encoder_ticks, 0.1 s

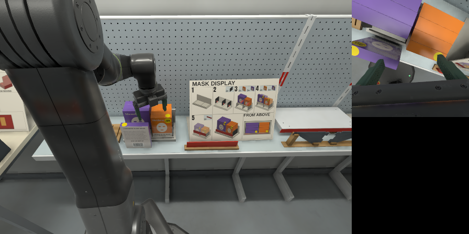R joints 32 20 95 -1 59 -24, 391 -284 190, 9 -7 -99, -14 -99 5, 104. Torso joints 385. Base. Head -36 42. Camera -102 -50 653, 60 -43 -67, -59 -81 0
2408,2272,3128,2040,2718,1780,104,385,0,0,2048,1638,2530

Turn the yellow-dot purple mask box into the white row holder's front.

2377,2269,3128,2041,2744,1627,104,385,0,0,2048,1638,2530
